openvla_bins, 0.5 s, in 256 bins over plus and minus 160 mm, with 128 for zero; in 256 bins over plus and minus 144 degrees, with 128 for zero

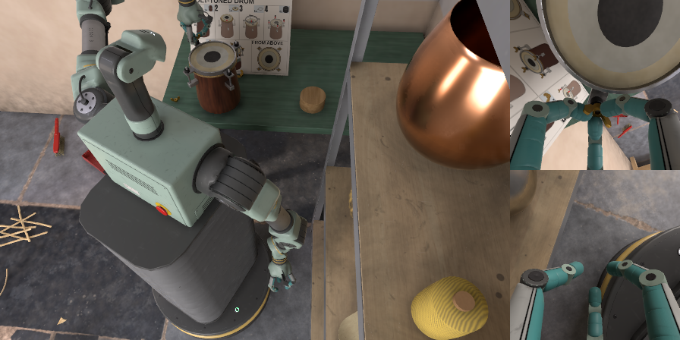R 108 479 1472, 7 83 55, -94 -12 31, 36, tips 0 -26 146, 22 13 147, -22 13 147. L -219 -488 1315, 5 53 85, -11 85 -52, 10, tips 0 16 131, 8 -8 129, -10 -5 129. Base. Camera 1839, -4 -53 -85

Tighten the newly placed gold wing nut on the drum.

128 128 128 128 128 128 64 128 128 128 128 128 128 128 128 128 128 130 127 127 121 117 32 128 139 132 136 120 132 116 121 134 128 128 128
